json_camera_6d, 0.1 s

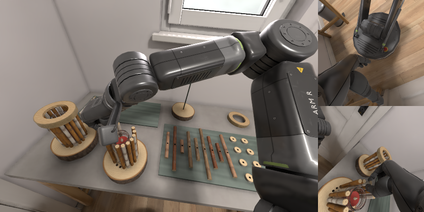R -163 74 345, -8 64 77, -99 -12 0, 0, tips 15 36 124, 16 58 125, 6 45 62, -10 43 56, -22 42 51. L -341 503 348, -54 66 52, -84 -42 -34, 96, tips 15 12 123, 21 -106 124, 4 -106 125, -13 -107 122, -28 -104 102. Base. Head -24 32. Camera 1270, 7 -76 -65
{"right": {"position": [-0.163, 0.074, 0.345], "rotation": [-0.096, 0.760, -0.643, -0.992, -0.125, 0.001], "gripper": 0.000, "thumb": [0.015, 0.036, 0.124], "index": [0.016, 0.058, 0.125], "middle": [0.006, 0.045, 0.062], "ring": [-0.010, 0.043, 0.056], "little": [-0.022, 0.042, 0.051]}, "left": {"position": [-0.341, 0.503, 0.348], "rotation": [0.001, 0.619, -0.785, -0.842, -0.423, -0.335], "gripper": 0.096, "thumb": [0.015, 0.012, 0.123], "index": [0.021, -0.106, 0.124], "middle": [0.004, -0.106, 0.125], "ring": [-0.013, -0.107, 0.122], "little": [-0.028, -0.104, 0.102]}, "base": [0.000, 0.000, 0.000], "head": [-0.423, 0.558]}

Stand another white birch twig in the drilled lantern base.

{"right": {"position": [-0.164, 0.076, 0.346], "rotation": [-0.096, 0.760, -0.643, -0.992, -0.125, 0.000], "gripper": 0.000, "thumb": [0.016, 0.046, 0.121], "index": [0.017, 0.049, 0.122], "middle": [0.006, 0.045, 0.062], "ring": [-0.010, 0.043, 0.056], "little": [-0.022, 0.042, 0.051]}, "left": {"position": [-0.341, 0.503, 0.348], "rotation": [0.001, 0.619, -0.785, -0.842, -0.424, -0.335], "gripper": 0.096, "thumb": [0.015, 0.012, 0.123], "index": [0.021, -0.106, 0.124], "middle": [0.004, -0.106, 0.125], "ring": [-0.013, -0.107, 0.122], "little": [-0.028, -0.104, 0.102]}, "base": [0.000, 0.000, 0.000], "head": [-0.423, 0.558]}
